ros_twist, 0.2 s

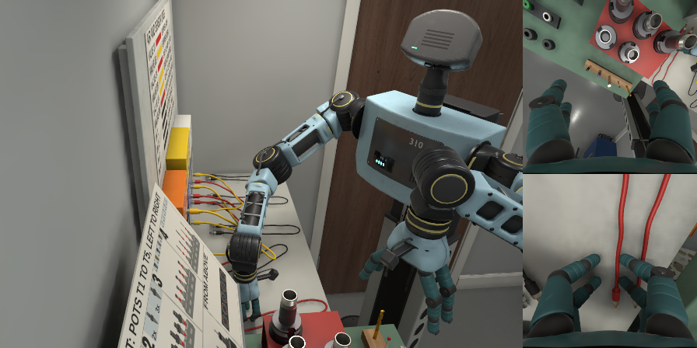R 529 -90 815, 0 0 -100, 25 97 0, 24, tips 19 -20 131, 19 20 131, -19 21 131, -19 -21 131. L 471 271 1175, 0 0 -100, 0 -100 0, 112, tips 19 66 131, 19 -66 131, -19 -66 131, -19 66 131. Base. Camera 952 484 1646, -54 -68 -49, -80 60 5

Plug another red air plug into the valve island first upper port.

right_twist: {linear: {x: -0.001, y: -0.004, z: 0.005}, angular: {x: 0.00, y: 0.00, z: 0.00}}
right_gripper: {position: 0.025}
right_thumb: {thumb_x: 0.000, thumb_y: 0.000, thumb_z: 0.000}
right_index: {index_x: 0.000, index_y: 0.000, index_z: 0.000}
right_middle: {middle_x: 0.000, middle_y: -0.005, middle_z: 0.003}
right_ring: {ring_x: 0.000, ring_y: 0.000, ring_z: 0.000}
left_twist: {linear: {x: 0.000, y: -0.002, z: 0.000}, angular: {x: 0.00, y: 0.00, z: 0.00}}
left_gripper: {position: 0.112}
left_thumb: {thumb_x: 0.000, thumb_y: 0.000, thumb_z: 0.000}
left_index: {index_x: 0.000, index_y: 0.000, index_z: 0.000}
left_middle: {middle_x: 0.000, middle_y: 0.000, middle_z: 0.000}
left_ring: {ring_x: 0.000, ring_y: 0.000, ring_z: 0.000}
cmd_vel: {linear: {x: 0.000, y: 0.000}, angular: {z: 0.00}}
